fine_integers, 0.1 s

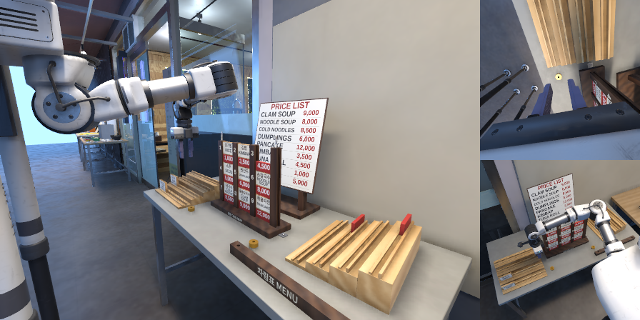R 629 291 235, 1 0 -100, 100 0 1, 31. Base. Camera 229 -631 391, 59 79 -18, 80 -60 -1
62873,29132,23462,22138,22173,70,3084,0,0,0

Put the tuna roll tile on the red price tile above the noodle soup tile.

61519,34972,20562,22140,22196,168,3084,9,4,0
